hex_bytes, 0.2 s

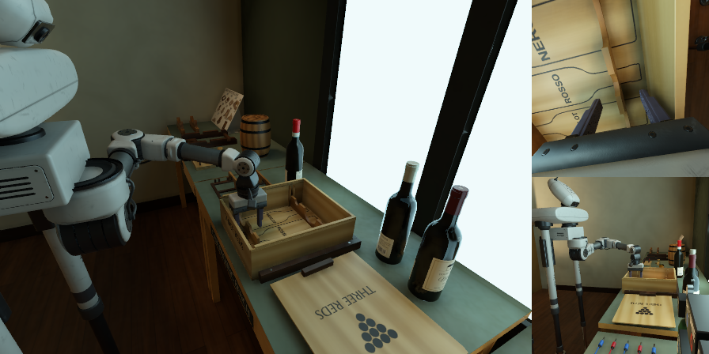R -54 530 718, 0 100 0, -91 0 -42, 66. Base. Camera 576, 0 44 90, 100 -1 0

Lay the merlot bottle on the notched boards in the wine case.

7FF80072E800800800659800800800
